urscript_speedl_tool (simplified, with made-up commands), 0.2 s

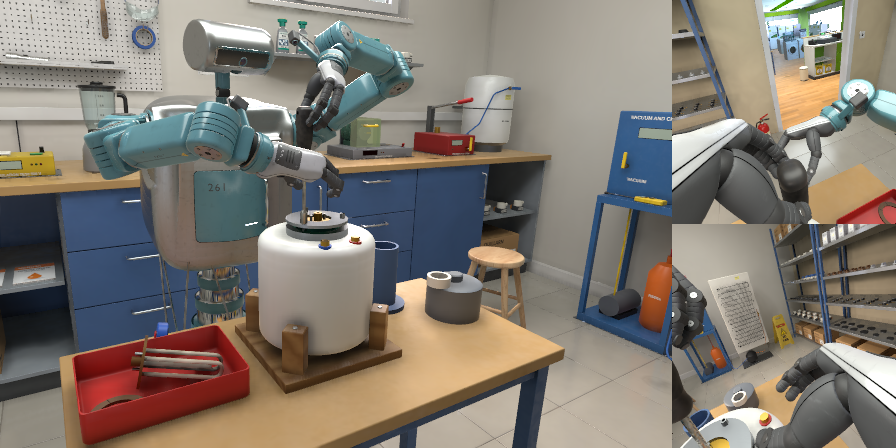R -34 152 839, 19 57 80, 97 0 -24, 46, tips 15 16 124, 21 77 126, 4 77 125. L -54 43 930, -47 84 -27, -50 0 87, 41, tips 16 -19 124, 21 -74 125, 4 -74 125. Base. Camera 1243, 1 26 97, 100 -3 0

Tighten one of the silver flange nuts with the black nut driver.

right: speedl(in_tool([0.000, 0.000, 0.000, 0.00, 0.00, 0.00]), a=5)
right: rq_move(133)
right: set_thumb([0.000, 0.000, 0.000])
right: set_index([0.000, 0.000, 0.000])
right: set_middle([0.000, 0.000, 0.000])
left: speedl(in_tool([0.000, 0.001, 0.006, 1.03, 0.00, -1.59]), a=5)
left: rq_move(148)
left: set_thumb([0.000, 0.000, 0.000])
left: set_index([0.000, 0.000, 0.000])
left: set_middle([0.000, 0.000, 0.000])
set_base([0.000, 0.000, 0.00])
